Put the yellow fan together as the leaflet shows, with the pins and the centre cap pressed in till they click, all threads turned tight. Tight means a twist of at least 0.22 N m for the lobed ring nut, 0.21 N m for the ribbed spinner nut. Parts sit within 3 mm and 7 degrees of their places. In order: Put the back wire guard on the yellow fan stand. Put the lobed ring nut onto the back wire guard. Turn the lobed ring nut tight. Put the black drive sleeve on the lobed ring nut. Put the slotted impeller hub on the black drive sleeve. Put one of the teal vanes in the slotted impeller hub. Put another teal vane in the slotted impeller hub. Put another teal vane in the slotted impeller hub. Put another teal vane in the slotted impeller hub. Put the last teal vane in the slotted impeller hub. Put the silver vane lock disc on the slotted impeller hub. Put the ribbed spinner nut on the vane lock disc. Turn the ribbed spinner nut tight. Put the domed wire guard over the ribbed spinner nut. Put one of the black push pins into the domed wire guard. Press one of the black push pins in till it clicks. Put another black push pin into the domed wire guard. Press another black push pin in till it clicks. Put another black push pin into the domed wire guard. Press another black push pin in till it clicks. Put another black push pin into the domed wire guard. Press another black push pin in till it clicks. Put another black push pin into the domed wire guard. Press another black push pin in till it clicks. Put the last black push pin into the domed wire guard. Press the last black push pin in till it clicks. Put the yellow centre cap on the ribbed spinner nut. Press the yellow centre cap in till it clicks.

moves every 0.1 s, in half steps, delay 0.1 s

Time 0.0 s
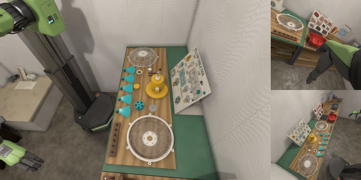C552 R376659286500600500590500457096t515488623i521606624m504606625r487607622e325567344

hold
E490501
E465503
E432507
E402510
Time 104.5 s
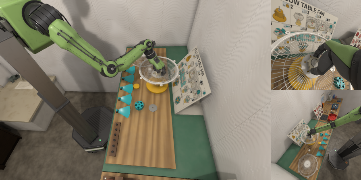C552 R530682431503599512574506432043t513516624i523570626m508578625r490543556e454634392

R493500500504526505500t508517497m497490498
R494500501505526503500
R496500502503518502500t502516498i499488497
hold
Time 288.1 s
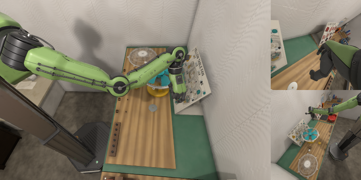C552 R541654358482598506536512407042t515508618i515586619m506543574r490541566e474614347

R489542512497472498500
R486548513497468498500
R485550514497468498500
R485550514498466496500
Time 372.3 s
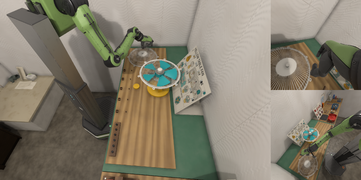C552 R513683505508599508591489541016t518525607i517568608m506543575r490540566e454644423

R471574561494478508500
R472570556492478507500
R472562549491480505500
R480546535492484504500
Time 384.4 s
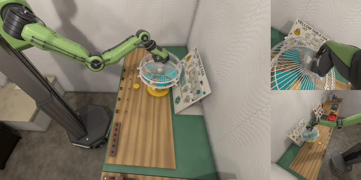C552 R531654422503600501599497483004t520533607i519558608m506545563r490543556e438623397

R500528500494488501500
R502532500494488501500
R500530502494488501500
R498528501494490501500
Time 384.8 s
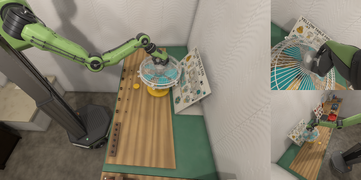C552 R531660421503600497600496491004t520533607i519558608m506545563r490543556e437625397

R498522500
R500516500500498500500
R500510502
R500508502t499512494
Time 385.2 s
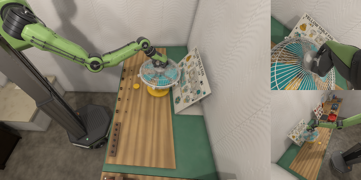C552 R531665421503600494600496496004t520533607i519558608m506545563r490543556e437625397

hold
hold
hold
R498500500
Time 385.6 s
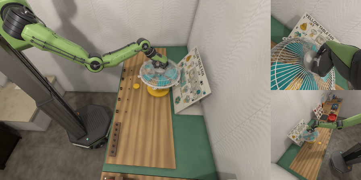C552 R531666421503600494600496496004t519533607i519558608m506545563r490543556e436626397

R498502500
R500504500500500502500
hold
hold
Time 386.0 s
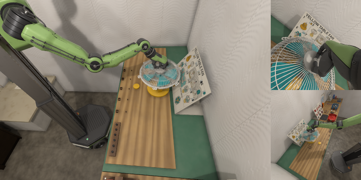C552 R531667421503600494600497496004t519533607i519558608m506545563r490543556e436626397

R498500501
hold
hold
R500500500502504500500
R500498500504508501500
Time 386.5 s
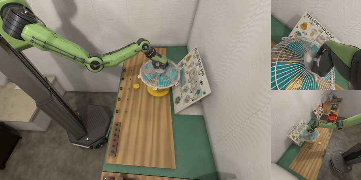C552 R531667421503600494600497496004t519533607i519558608m506545563r490543556e436626398

R500498502505508503500
R500496502503508503500
R500496502503506503500
R500496500504506501500
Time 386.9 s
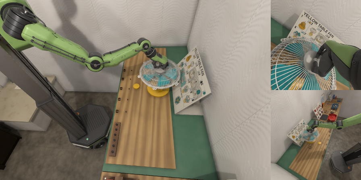C552 R531667421501600498600499490004t518533607i519558608m506545563r490543556e437625398

R500500500
R500504500
hold
hold
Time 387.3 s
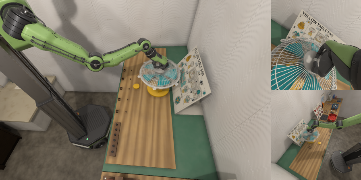C552 R531667421501600499599499488004t518533607i519558608m506545563r490543556e437625398

R500498502501504502500
R500498502503506503500
R500496502504506501500
R500496502504506501500
R500498500
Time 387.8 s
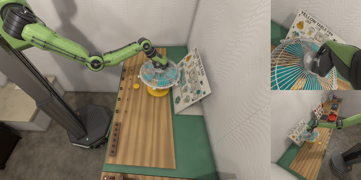C552 R531667422500600501599501485004t518533607i519558608m506545563r490543556e437624398

R500502502
hold
hold
hold
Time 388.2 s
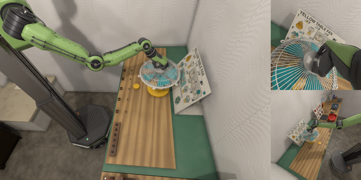C552 R531667422499600502599501483004t518533607i519558608m506545563r490543556e438624398

hold
hold
R500502502
hold
hold
R500498502502502500500
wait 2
R500502502
hold
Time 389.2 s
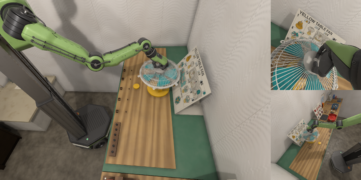C552 R531667422499600502598501482004t518533607i519558607m506545563r490543556e437624398

Rt502513493i501489494
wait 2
R500502500t502510495i502492496
Rt501503499i501497499
Rt500499500i500501500
Rt499498500i499502500
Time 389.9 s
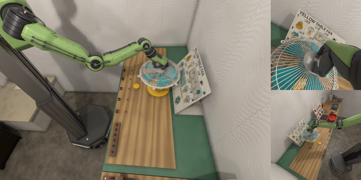C552 R531667422500600503598501482004t518533607i519559608m506545563r490543556e437624398

Rt500496501i499503500
Rt500495500i499504500
Rt500492500i499509500m500499505r500498504
Rt500492500i499509500m500500506r500497506
Rt499493500i499508500m500500506r500498507
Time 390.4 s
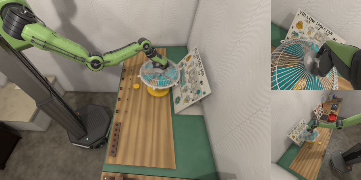C552 R531667422499600503598501482012t518527607i518564607m506545564r490543556e438624398

Rt499498500i499505501m500500506r500499506
Rt500503500i500502501m500499506r500500505
R500492500t500506498i500496499m500499503r500500502
R500482500500502500500t501510497i502490497m500499498r500500498
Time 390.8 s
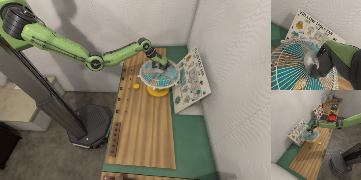C552 R531667422499600503598501482020t517522607i517571607m506544572r490540564e438624398

R502470500t501512496i502487495
R500466500m500500497r500500497
R500470500t500494502i499506503m500500502r500500503
R500478500500502502500t499491503m500500502
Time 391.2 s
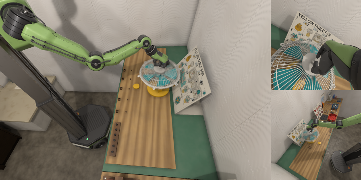C552 R531662422500600502598501481002t518534603i519559603m506543570r490540562e438624398

R500488500
R500496500500500500500m500500502
hold
hold
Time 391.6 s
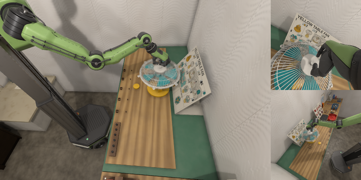C552 R531659422499600502598502481014t517526606i517568608m506543572r490540566e439623398

hold
hold
R500498500
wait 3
Rt500499501i499502502
Rt501494509i498509511
Rt501482517i497523517
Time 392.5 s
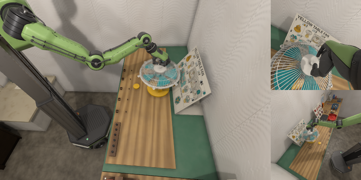C552 R531659422499600502598501481016t517525607i517569609m506543574r490540566e439623398

Rt501470516i498530513
R500500500t499471509i500524506
Rt498480501
Rt497491499i501506499
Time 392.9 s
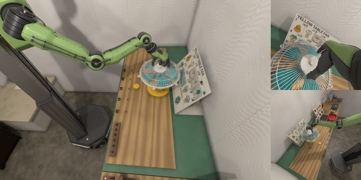C552 R531659422499600502598501481063t517494625i515601625m506543574r490540566e439623398

Rt498496499
Ri500503499
Rt500503501i500493501
R497496485497498497500t500511501i500483501
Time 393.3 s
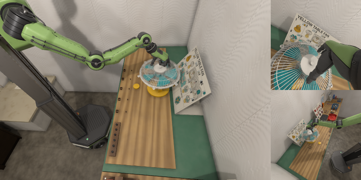C552 R531659422499600502598501481071t515488623i515605624m506543574r490540566e439623398

R492494465491498496500t500511501i500484501
R486494437485496492500t500512500i500487500
R481496415480494489500t500510499i500487500
R476504402477494486500t500512500i500487500
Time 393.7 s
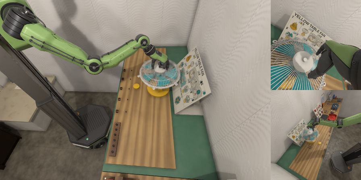C552 R530658415502600496598497482050t515500625i515588625m506543574r490540566e437625392

R473514399475492484500t500513500i500488500
R472530403477490482500t500513500i500488500
R473542407481488483500t500511500i500490500
R470554411485486484500t500509500i500495500
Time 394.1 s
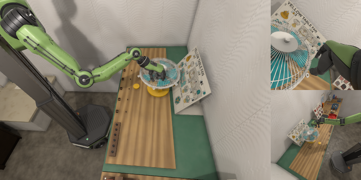C552 R524662390517596478598481491025t515517624i515571625m506543574r490540566e427630373

R465560414487484487500t500509500i500496500
R462562417490482489500t500500499i500497500
R460562419494478490500t500506499i501489498m500500499r500500498
R453562419495476495500t500504500i500499500m500500501r501500500
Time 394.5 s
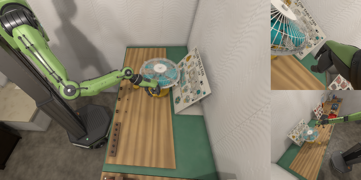C552 R518673374528592473596472504015t515525624i515566625m506543574r490540566e415629353

R449558420496476499500t501508499i501494498m500500499r500500499
R447556422500476502500t500499501i499505501m500500501r500500501
R444552423503476505500t500500501
R438548422504478507500
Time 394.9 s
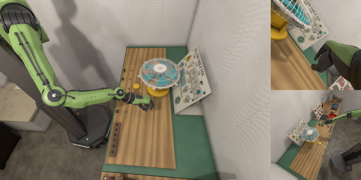C552 R508685357534591476593471521007t516530624i516560624m506543573r490540565e406620338

R434544421506478510500
R432538422507482512500
R430534424509484512500
R427528425509488512500
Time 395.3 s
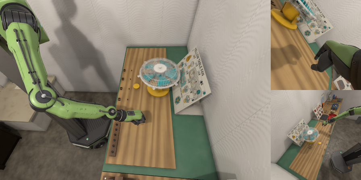C552 R493696338530594486590476536011t515528625i515565625m506543574r490541566e401612329

R425524427509490514500
R422522428511494515500
R421520428511496513500
R418518429511500513500
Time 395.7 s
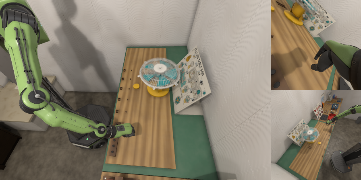C552 R477702322521598496590482540011t515528625i515565625m506543574r490541566e397607325

R418516431510502511500
R420518438508506510500
R425518445506510508500
R442516459505510505500
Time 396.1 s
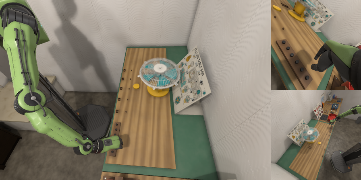C552 R460705308514599502592487537011t515528625i515565625m506543574r490541566e392608324

R463512475503508503500
R482506490
R495504497
R500500500500502500500
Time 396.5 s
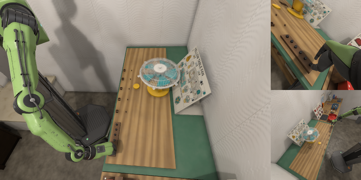C552 R452708303512599504594488532011t515528625i515565625m506543574r490541566e389611325

hold
hold
R500508502500506500500
R499520504500512502500
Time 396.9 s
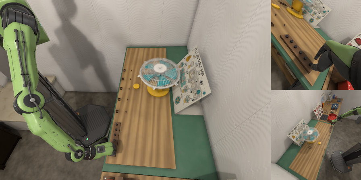C552 R452708303512599504594488531011t515528625i515565625m506543574r490541566e389611325

R499526504498514501500
R500526502498516500500
R500522500500514500500
R500518500500512500500
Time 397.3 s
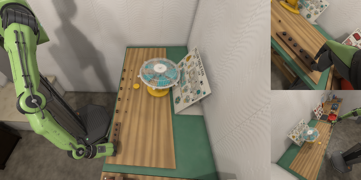C552 R452713303512599502597488522011t515528625i515565625m506543574r490541566e388614326

R500510502
R500504502
hold
hold
Rt500506500i500495500
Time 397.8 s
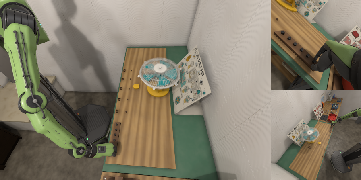C552 R452714303511599501598488517010t515529625i515565625m506543574r490541566e388616328

hold
Rt500506500i500495500
Rt500507499i501495500
Rt500508499i500498500
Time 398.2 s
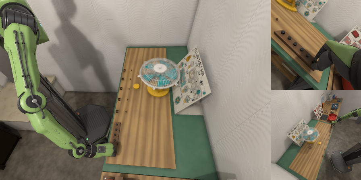C552 R452714303511599501598489517006t515531625i515560626m506543574r490541566e388616327

Rt500509499i500499500
Ri500500499
Rt500510499
Rt500511498
Rt501510497i501494499
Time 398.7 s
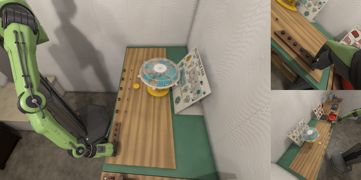C552 R452714303511599501598489517005t515532626i515561626m506543574r490541566e388616327

Rt501516495i502488497m500500497r500500498
Rt502521492i503482494r500500497
Rt501517494i502486495m500500497
Ri502486495m500500497r500500497
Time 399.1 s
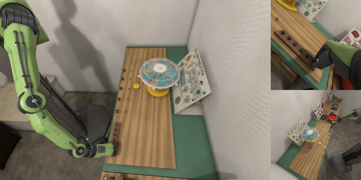C552 R452714303511599501598489517000t515537625i516559626m506543572r490541564e388616327

Rt502515494i503484494m500500497r500500497
Rt502517494i503483494m500500497
R502498500500498498500t502518493i503482493m500500497r500500497
R502490500500492498500
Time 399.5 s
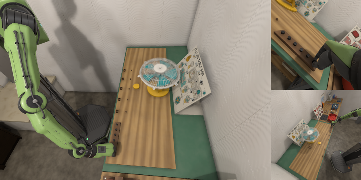C552 R452715303511599501598489517000t515537624i516559626m506544569r490541561e388616328

R502482500500486500500m500500497r500501497
R500474500500484500500
R500472502500484500500t502518494m500500497r500501498
R498476500500486500500
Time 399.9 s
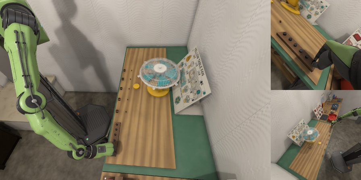C552 R452711303512599503596488525000t515537624i516559625m507544566r490541558e388613326

R500486502500490500500
R500494500m500501498r500501499
hold
hold
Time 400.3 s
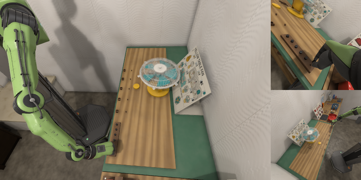C552 R452708303511599503594488532000t515537625i516559625m507544564r490542557e389611324

hold
R514494510498498500500
R532488522496496499500
R553482537494492499500
